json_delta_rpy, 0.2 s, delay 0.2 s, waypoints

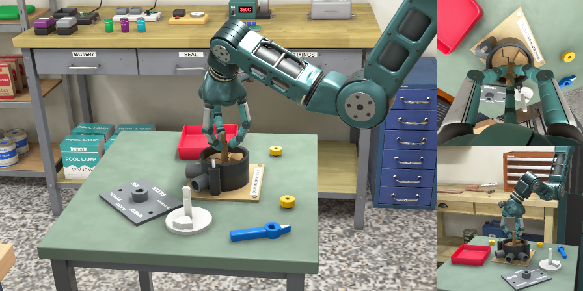R 526 -7 962, 0 0 -100, -74 67 0, 16, tips 0 -15 153, 15 9 153, -15 9 153. Base. Camera -54 965 1485, 47 -77 -43, -86 -50 -4

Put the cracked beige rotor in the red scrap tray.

{"arm": {"position": {"x": 0.2, "y": 0.0, "z": -3.5}, "rotation": {"roll": 0.0, "pitch": -0.1, "yaw": 0.1}, "grip": 0.00, "thumb": {"thumb_x": 0.0, "thumb_y": 14.0, "thumb_z": -6.5}, "index": {"index_x": -17.4, "index_y": -10.1, "index_z": -9.7}, "middle": {"middle_x": 17.7, "middle_y": -10.5, "middle_z": -9.6}}, "base": {"forward": -0.1, "left": 0.0, "turn_left": 0.1}}
